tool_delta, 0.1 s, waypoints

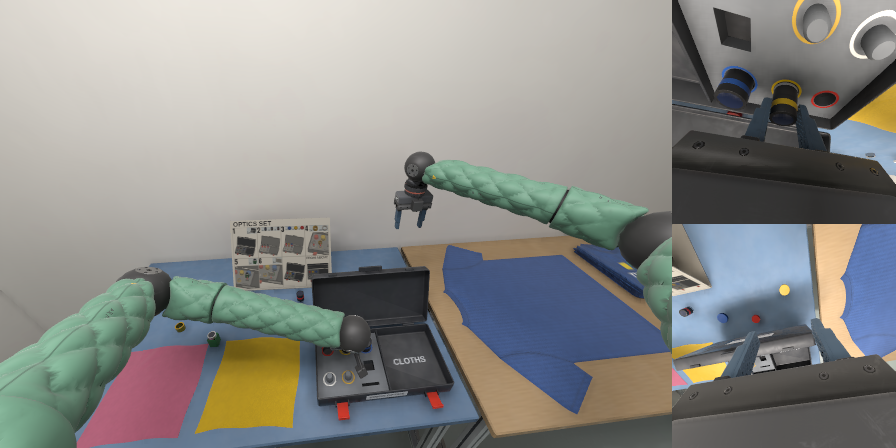R 250 482 718, 0 100 0, 100 0 10, 69. L 32 765 455, -5 91 42, -99 0 -11, 33. Base. Camera 836, 0 56 83, 100 0 0

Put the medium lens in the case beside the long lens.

R500500500500500500500 L501501503500501500489 B500500500
